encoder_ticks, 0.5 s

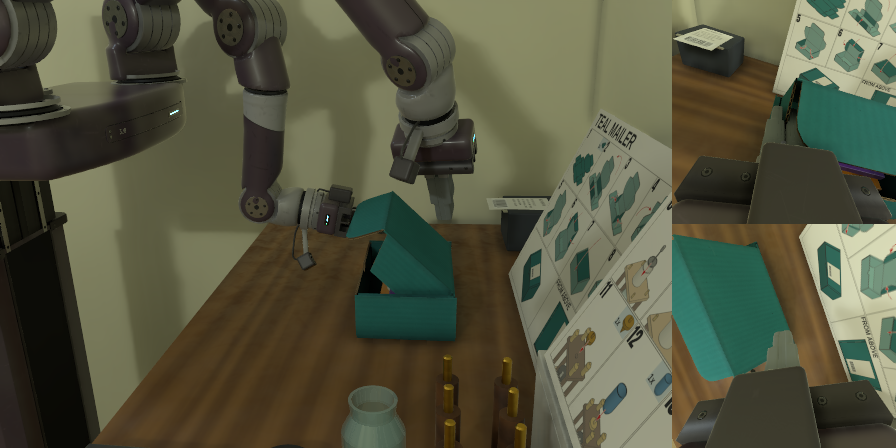R joints -3 55 5 81 -137 -36 67, 577 -73 982, 15 41 -90, 98 -18 8, 0. L joints -26 54 67 67 28 -86 9, 499 96 898, 98 6 -20, 7 -99 8, 6. Torso joints 812. Base. Camera 565 -874 1225, -16 94 -31, 99 15 -4
2016,2675,2110,2966,493,1636,2814,0,1757,2663,2807,2815,2371,1074,2147,6,812,0,0,2048

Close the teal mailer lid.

1901,2811,2065,2815,398,1550,2914,0,1757,2666,2806,2813,2371,1074,2147,0,812,0,0,2048
